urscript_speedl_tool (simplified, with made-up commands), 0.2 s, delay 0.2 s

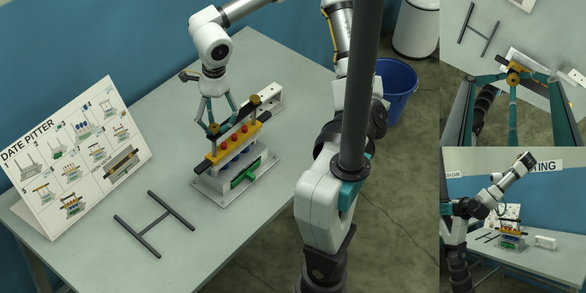R -16 1242 1214, 0 100 0, 67 0 74, 27, tips 0 -19 199, 18 11 199, -17 10 199. Base. Camera 1503, 0 74 68, 100 0 0

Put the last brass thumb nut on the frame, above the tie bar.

speedl(in_tool([-0.005, -0.003, 0.024, -0.03, -0.03, 0.96]), a=5)
rq_move(237)
set_thumb([0.000, 0.000, 0.000])
set_index([0.000, 0.000, 0.000])
set_middle([0.000, 0.000, 0.000])
set_base([0.000, 0.000, 0.00])
